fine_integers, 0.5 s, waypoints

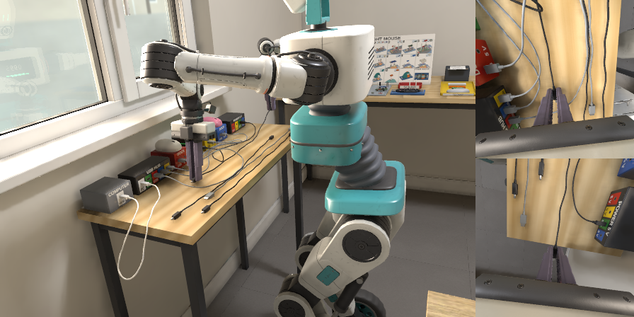R 371 -460 83, 0 -12 -99, 100 -3 1, 10. L 416 158 23, 1 12 -99, -100 10 0, 10. Base. Camera -148 1071 471, 39 -85 -36, -92 -38 -9
37089,-45971,8300,21926,21212,-1270,983,41556,15793,2278,-20479,22562,1270,982,0,0,0

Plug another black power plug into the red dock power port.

39173,-41716,8132,16786,25281,-1002,0,42314,14073,7311,-15548,26087,1019,0,4,0,0
